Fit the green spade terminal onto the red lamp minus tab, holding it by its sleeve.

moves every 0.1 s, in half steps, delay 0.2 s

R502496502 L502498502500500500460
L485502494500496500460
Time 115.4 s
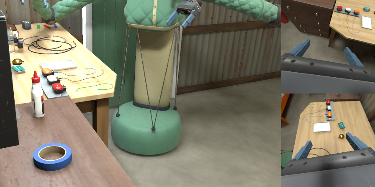C524 R364599746531563429417482448110e352644883 L546600671441568456449511585110e688597749

L461510484500492502460
L433518472500486502460
R500498502 L417522462498480502460
L409524457498476502500
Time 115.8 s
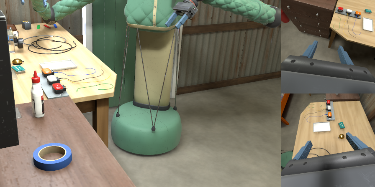C524 R364599746531564429417482448110e352643883 L541602669443568454445510583056e684599745

L409524459500472502500
R503496504 L407524459498468502500
L407524457499468504500e380542431
L411524457499468504500
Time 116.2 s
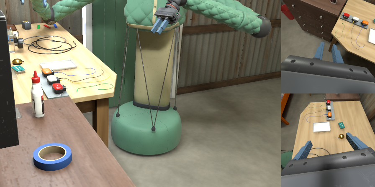C524 R364599746531564429417482448110e352643883 L521608659451567444431509571026e665610729

L411524459499466504500
L409526459499464504500
L409528457499464504500
L413528459498464502500
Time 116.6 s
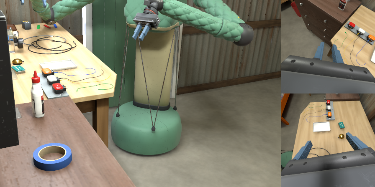C524 R364599746531564429416482448110e352643883 L501614650464565433415507553026e640618716

L413530459498464502500
L413530461499464504500e366506472
L413534461499464504500e380470468
L415534462499466504500e389436462
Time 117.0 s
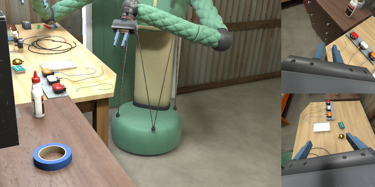C524 R364600746531564429417483448110e352643883 L481621640481565426404505529026e612624708

L417536462499468504500e389422464
L417542462501470504500e384420471
L420544464500472502500e378422480
L424552467500474502500e377428490
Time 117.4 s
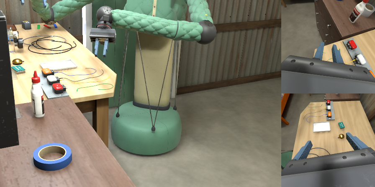C524 R364600746531564429416483448110e352643883 L462630632498564423400502505026e588613701

L433558470501476504500e379440500
L445558474501482504500e390454507
L463552481500488502500e413486513
L480546489e435502512
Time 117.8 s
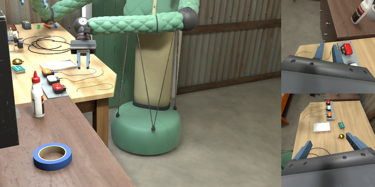C524 R364600746531564429417483448110e352643883 L445642625511564424401501486026e564597698

L491538495e459498508
L500522498e470492504
L502508500
L502500502
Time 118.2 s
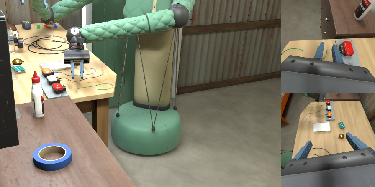C524 R364599746531564429417482448110e352643883 L440652622514564425402501482026e553593699

hold
hold
L502496502
hold
L505492503
